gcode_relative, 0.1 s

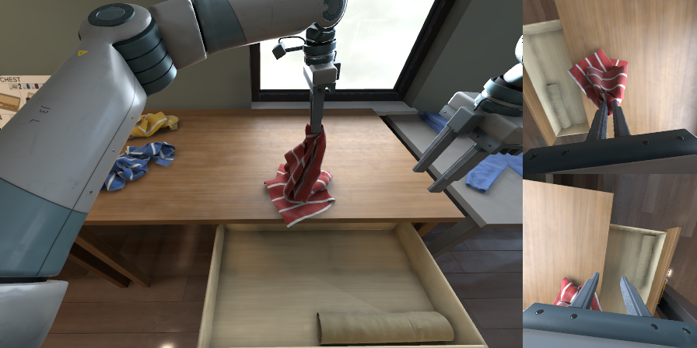R 441 -377 1012, 1 7 -100, -100 0 -1, 50. L 614 -152 1036, 0 -15 -99, 100 1 0, 12. Base. Head 0 45. Camera 136 -3 1329, 70 0 -71, 0 -100 0

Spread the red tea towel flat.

T1 G91 G1 X-8.8 Y-3.6 Z-5.8 A-0.9 B0.1 C0.0 S50.4
T2 G91 G1 X2.7 Y-15.2 Z-3.4 A-1.5 B0.2 C0.0 S6.7
